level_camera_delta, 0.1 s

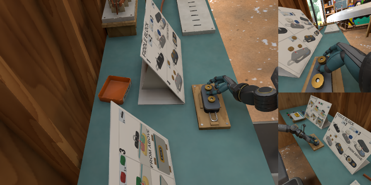R 195 666 566, -80 56 22, 26 0 96, 24, tips 13 14 104, 13 65 105, 5 36 62. Base. Camera 724, -9 76 65, 99 12 0

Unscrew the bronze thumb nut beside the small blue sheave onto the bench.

R501499499500500500500t500499500i500500500m500500500
